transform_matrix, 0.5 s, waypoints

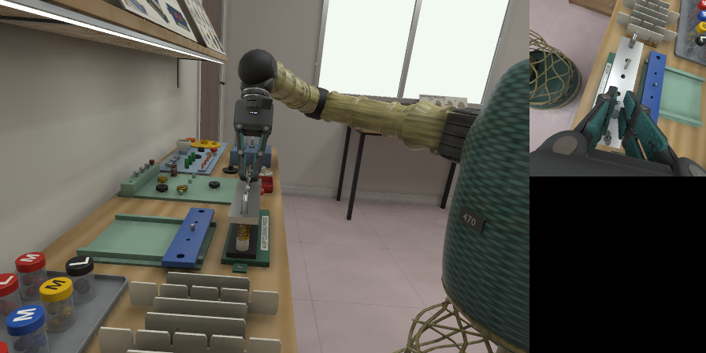R 595 -142 125, 3 48 -88, 100 -7 0, 14. Base. Camera 616 493 315, -8 -95 -30, -100 6 7
matrix: 0.061 0.998 0.035 0.595 0.876 -0.070 0.477 -0.142 0.479 0.001 -0.878 0.125; gripper: 0.014
base: 0.000 0.000 0.000

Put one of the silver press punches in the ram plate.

matrix: 0.060 0.998 0.036 0.595 0.876 -0.070 0.478 -0.142 0.479 0.002 -0.878 0.118; gripper: 0.007
